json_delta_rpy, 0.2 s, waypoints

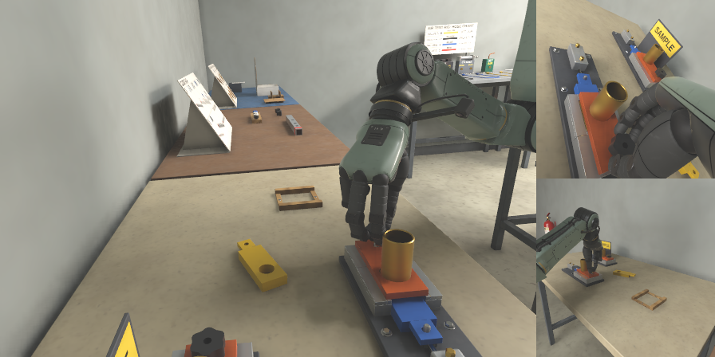R 406 298 78, 0 4 -100, 48 88 3, 27, tips 20 33 149, 32 78 150, 7 80 149, -13 52 67. Camera 461 799 351, 21 -91 -35, -98 -20 -6

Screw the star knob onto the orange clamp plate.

{"arm": {"position": {"x": 0.0, "y": 0.1, "z": -3.1}, "rotation": {"roll": 0.0, "pitch": 0.1, "yaw": -0.1}, "grip": 0.10, "thumb": {"thumb_x": 5.3, "thumb_y": 38.1, "thumb_z": -15.1}, "index": {"index_x": -3.8, "index_y": -21.0, "index_z": -7.1}, "middle": {"middle_x": -0.3, "middle_y": -17.6, "middle_z": -7.8}, "ring": {"ring_x": 0.0, "ring_y": 0.1, "ring_z": 0.0}}}
